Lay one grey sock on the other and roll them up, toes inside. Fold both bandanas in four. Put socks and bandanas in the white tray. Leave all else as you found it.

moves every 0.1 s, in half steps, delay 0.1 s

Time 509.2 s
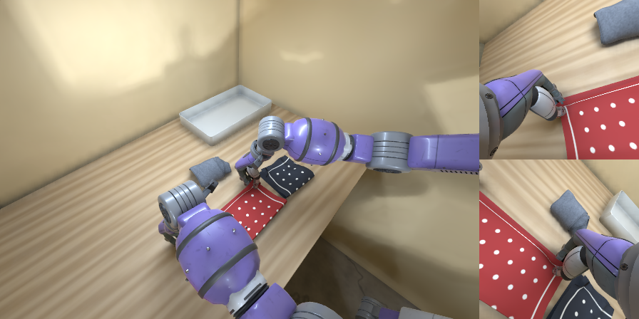C546 R513640354528594481423534554016t515531624i521562626m504562625r487562622e594589342 L471640309530594485583466456016t515469625i521437626m504439626r487437622e525588249

Rt500498500 Lt500502500i500499499
hold
hold
hold
R496496504502500502500t500496500i500504500m500504500r500504500 L496496504500500502500t500504500i500496500m500496500r500496500
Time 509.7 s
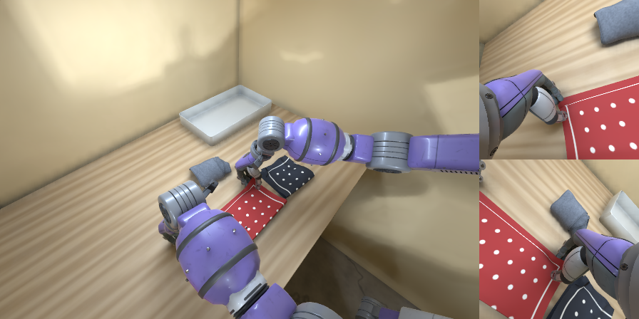C546 R513640354528594481423534554024t515527624i521566625m504567625r487567622e594589342 L471640309530594485583466456024t515473625i521434625m504433625r488433621e525588248

R489488509504500504500 L489488509502500504500
R487478513505500508500 L487478513505500508500
R489472511509500513500 L489472513509500515500
R493466507513500517500 L493466509510500519500
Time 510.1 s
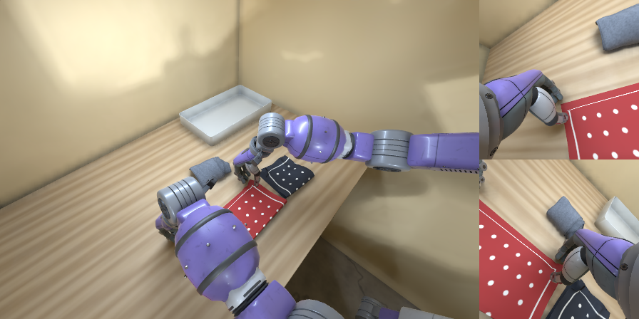C546 R511636357522596485421527555032t515524624i521570625m504571625r487571622e594589343 L468636312524596488585474455032t515477625i521430625m504429625r488429621e525587248

R498462504514500519500 L498462504510500521500
R514470505513502517500t500495500i500505500m500505500r500505500 L504470498509508517500t500499500i500501500m500501500r500501500
R541486512509504513500t500491500i500509500m500509500r500509500e558520527 L513490491505522508500
R565496518509506511500 L519504490504530502500
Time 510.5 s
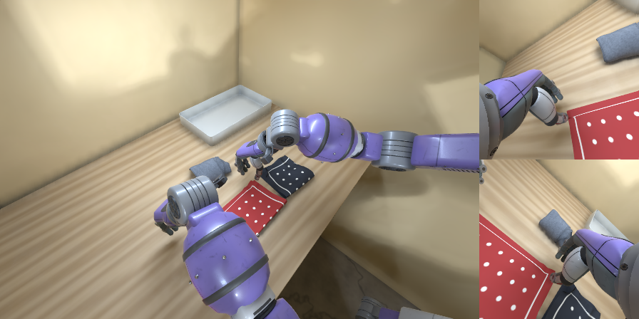C546 R514629359509599494419511558041t515519624i521575625m504575625r487576622e604593347 L468630311511599493584487447031t515476625i521431625m504430625r488430621e525593241

R582498521509506511500 L519506488502534500500
R590498522509506513500 L521504488500534500500
R592500522509508513500 L521506486502534500500
R590500522511508511500 L519506486502534500500
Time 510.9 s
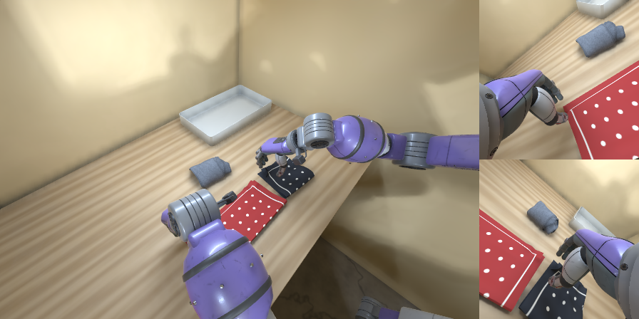C546 R533629364499600501422498563050t515515624i521579625m504579625r487580622e626598353 L473631309508599492568488427030t515476625i521431625m504430625r488430621e526596234

R590498522511508511500 L519506486502534500500
R584498522509506511500 L519504488502534500500
R571500518507506509500e585484510 L521506488500534500500
R547500512505504507500 L519506486500534500500
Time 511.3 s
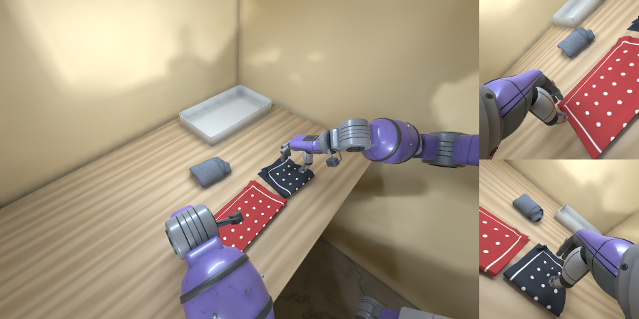C546 R550629369491599509426487566050t515515624i521579625m504579625r487580622e648597355 L477632306505599491547489412030t515476625i521431625m504430625r488430621e525597229

R520500506 L519506488502532500500
L517506487502532500500
L519506488502534500500
L521506486502536500500
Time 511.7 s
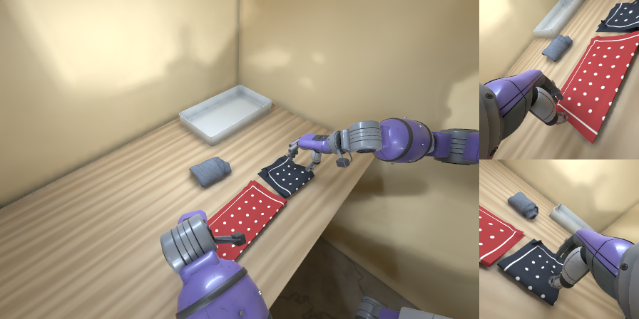C546 R553629370489599510427485567050t515515624i521579625m504579625r487580622e651596356 L481634303502600491522491403030t515476625i521431625m504430625r488430621e525597224

L519506486500534500500
L519506488500532500500
L519504488502532500500
L515504489502526500500
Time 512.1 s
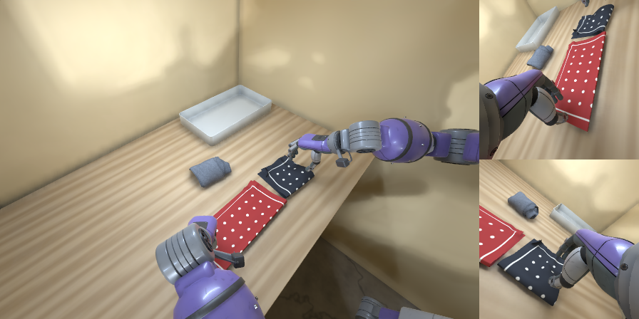C546 R553629370490599510427486567050t515515624i521579625m504579625r487580622e651596356 L486635300499600492497492400030t515476625i521431625m504430625r488430621e525597222

hold
hold
hold
L500502500
L500514502498500500500
